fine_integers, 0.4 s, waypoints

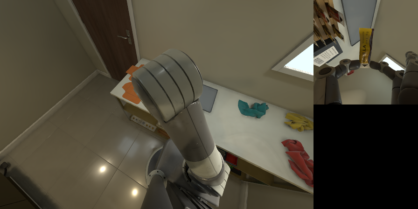R 458 204 1063, 60 -66 -46, 63 3 78, 23, tips 0 -26 158, 30 113 166, 0 20 160, -30 113 166. Base. Camera 0 184 1658, 45 21 -87, 41 -91 0
45841,20355,106316,16716,11972,1440,2269,0,-2624,15767,3035,11313,16617,0,1975,16020,-3034,11313,16631,0,0,0

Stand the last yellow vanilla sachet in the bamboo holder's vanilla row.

40047,21018,104316,9866,14322,1154,779,0,-2469,15710,3034,11305,16624,0,1695,15912,-3034,11305,16638,-11,5,3
